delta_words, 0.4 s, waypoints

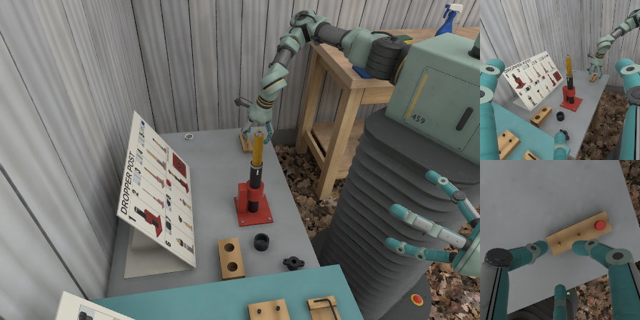R 59 717 974, -27 96 8, 69 14 72, 61, tips 0 -26 147, 23 13 146, -55 32 147. L 304 414 347, -67 7 74, 66 -39 64, 142, tips 0 82 147, 71 -41 147, -71 -41 147. Base. Camera 799, 2 66 75, 100 -3 0

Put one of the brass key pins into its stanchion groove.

R left 1 down 43 near 2 tipaway 0 close 1t500499499i500500500m501499501 L right 0 tipaway 0 B500500500
